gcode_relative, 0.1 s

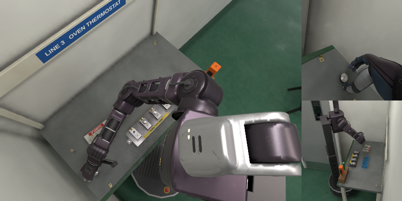R 371 136 871, 0 0 -100, 38 92 0, 42, tips 13 12 105, 20 67 105, 5 66 105, -8 34 55, -19 34 49. Base. Camera 186 53 1824, 1 -32 -95, -97 -23 6

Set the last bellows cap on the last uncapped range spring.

G91 G1 X0.0 Y0.6 Z-2.7 A0.0 B0.0 C0.0 S42.4
